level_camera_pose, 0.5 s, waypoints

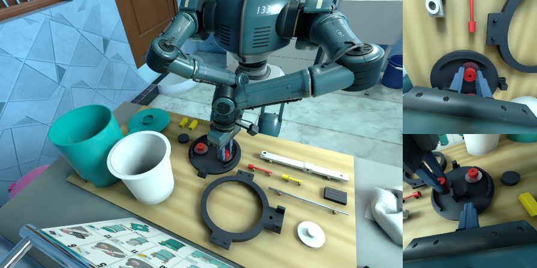R 20 548 565, -40 61 -68, -86 0 51, 0. L 32 536 454, 0 100 -1, -64 -1 -76, 27. Base. Camera 583, -6 70 72, 100 9 0
R505637391460561432414500551000 L508634364500600499436499424027 B500500500

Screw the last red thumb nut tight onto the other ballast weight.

R505638391460562432414500551000 L508634363499600499406499465000
